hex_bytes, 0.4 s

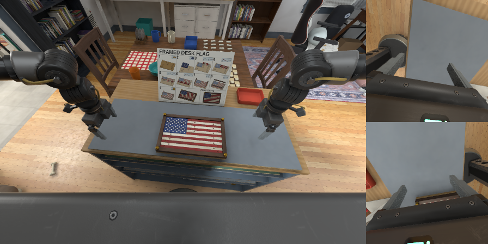R 342 503 318, 0 100 0, -10 0 -100, 110. L -337 503 318, 0 100 0, 10 0 99, 110. Base. Head 0 56. Camera 637, 0 83 56, 100 0 0

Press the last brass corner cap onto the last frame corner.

done
